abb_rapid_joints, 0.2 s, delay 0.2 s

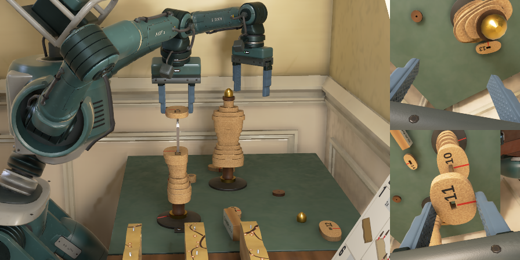R joints 149 49 -116 119 138 -79 152, 329 -143 289, 1 26 -97, -100 2 0, 53. L joints 117 21 -100 65 -67 101 -92, 539 131 271, 0 0 -100, -70 72 0, 92. Torso joints 271. Base. Camera 318 -1600 644, 4 96 -27, 100 -4 0
T_ROB_R: MoveAbsJ [148.5,49.1,-116.5,118.7,137.8,-78.8,152.2], vmax, fine, tool0;
T_ROB_R: g_MoveTo 53.3;
T_ROB_L: MoveAbsJ [116.7,21.1,-99.8,65.4,-67.4,100.6,-91.6], vmax, fine, tool0;
T_ROB_L: g_MoveTo 91.8;
Set_torso [271.5];
Set_base [0.0,0.0,0.0];

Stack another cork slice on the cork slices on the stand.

T_ROB_R: MoveAbsJ [147.9,49.4,-116.9,119.7,136.9,-77.8,152.4], vmax, fine, tool0;
T_ROB_R: g_MoveTo 50.1;
